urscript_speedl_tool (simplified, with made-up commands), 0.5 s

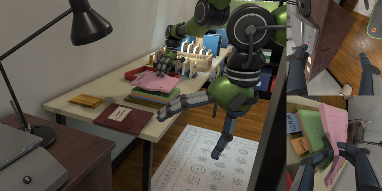R 101 379 1152, -36 57 -74, -26 -82 -51, 5, tips 0 -8 140, 12 14 145, -12 15 145. L 109 273 448, -59 81 6, 81 59 -6, 126, tips 0 75 145, 12 -74 147, -12 -74 147. Base. Camera 1286, 1 39 92, 100 -3 0

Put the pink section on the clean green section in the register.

right: speedl(in_tool([0.001, -0.013, -0.015, 0.00, 0.00, 0.00]), a=5)
right: rq_move(255)
right: set_thumb([0.000, 0.000, 0.000])
right: set_index([0.000, 0.000, 0.000])
right: set_middle([0.000, 0.000, 0.000])
left: speedl(in_tool([0.000, 0.000, 0.000, 0.00, 0.00, 0.00]), a=5)
left: rq_move(0)
left: set_thumb([0.000, 0.000, 0.000])
left: set_index([0.000, 0.000, 0.000])
left: set_middle([0.000, 0.000, 0.000])
set_base([0.000, 0.000, 0.000])
